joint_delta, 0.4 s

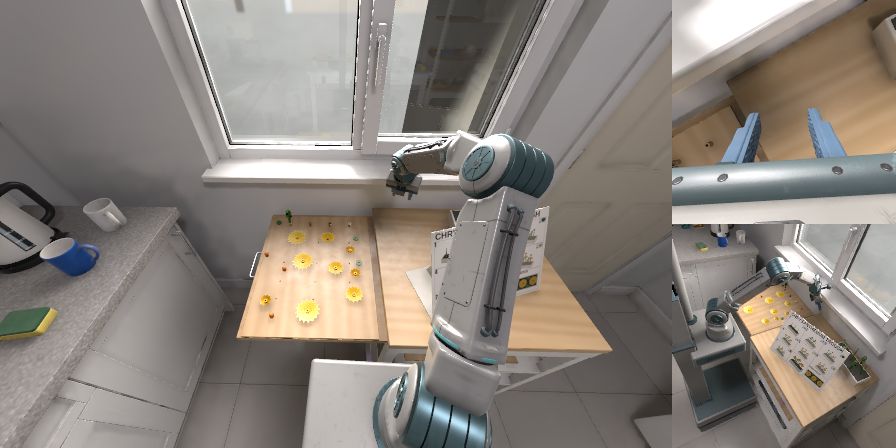R joints 22 44 31 86 -52 39 57, 732 -61 194, 41 -18 -89, -39 -92 0, 48. Torso joints 535. Base. Head 3 46. Camera 4 154 768, 70 3 -72, 5 -100 0

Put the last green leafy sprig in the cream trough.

R384512492501456483552500 B500500500
